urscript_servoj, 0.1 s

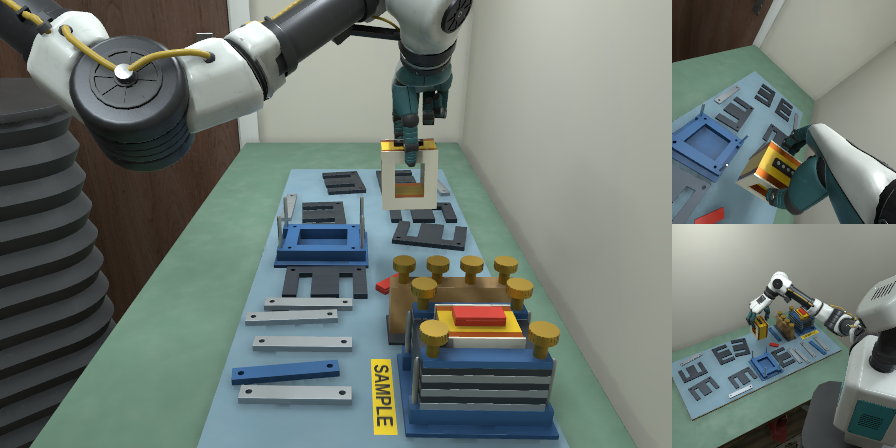R joints 27 49 88 76 -88 -46, 497 -436 187, 5 -2 -100, 64 76 2, 50, tips 15 13 125, 23 78 125, 6 78 125, -11 43 56, -22 42 51. Torso joints 385. Base. Camera -22 -938 398, 56 72 -41, 79 -62 -1
servoj([0.4783, 0.8624, 1.5429, 1.3241, -1.5340, -0.8111])
rq_move(123)
set_thumb([0.015, 0.013, 0.125])
set_index([0.023, 0.078, 0.125])
set_middle([0.006, 0.078, 0.125])
set_ring([-0.011, 0.043, 0.056])
set_little([-0.022, 0.042, 0.051])
set_torso([0.385])
set_base([0.000, 0.000, 0.0000])

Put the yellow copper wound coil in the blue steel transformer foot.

servoj([0.2476, 1.0003, 1.8249, 1.4215, -1.3414, -0.6394])
rq_move(162)
set_thumb([0.018, 0.050, 0.115])
set_index([0.022, 0.060, 0.121])
set_middle([0.006, 0.059, 0.119])
set_base([0.000, 0.000, 0.0002])
